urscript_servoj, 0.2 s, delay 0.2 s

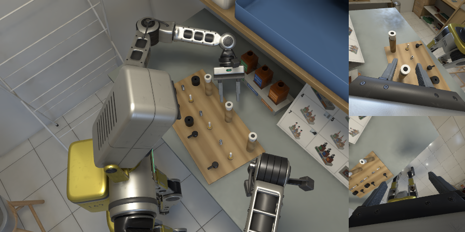R joints 128 38 -99 104 -58 97 -114, 379 -138 1209, 0 0 -100, 0 -100 0, 110. L joints 68 76 -79 94 136 -76 -91, 390 277 1012, -10 -77 -63, -99 14 0, 49. Torso joints 471. Base. Camera 242 -325 2049, -6 48 -88, 98 -12 -13
servoj([2.2288, 0.6666, -1.7311, 1.8203, -1.0110, 1.6905, -1.9948]) # right
rq_move(0) # right
servoj([1.1902, 1.3279, -1.3780, 1.6428, 2.3766, -1.3230, -1.5963]) # left
rq_move(142) # left
set_torso([0.471])
set_base([0.000, 0.000, 0.0000])

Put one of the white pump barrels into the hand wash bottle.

servoj([1.1822, 1.3282, -1.3772, 1.6402, 2.3921, -1.3307, -1.6100]) # left
